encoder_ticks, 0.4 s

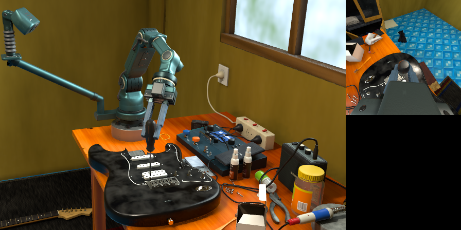R joints -6 31 82 -46 44 73, 458 -97 913, 52 -44 -73, -64 -77 1, 23. Camera 1474 -485 1359, -86 38 -34, 40 92 3
1980,2399,2980,1528,2548,2879,23

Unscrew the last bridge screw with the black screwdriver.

1925,2557,2706,1532,2814,3013,0
